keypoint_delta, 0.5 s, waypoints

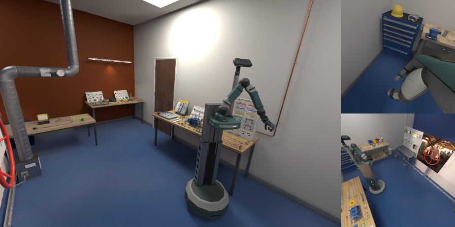R 1084 548 1420, 23 87 43, 66 19 -73, 14, tips 15 27 124, 16 67 126, 6 44 74. Base. Camera 1711, 2 28 96, 100 -5 0

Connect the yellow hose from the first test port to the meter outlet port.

R500499503501501499501500499t500500500i500500500m500500500 B520500524
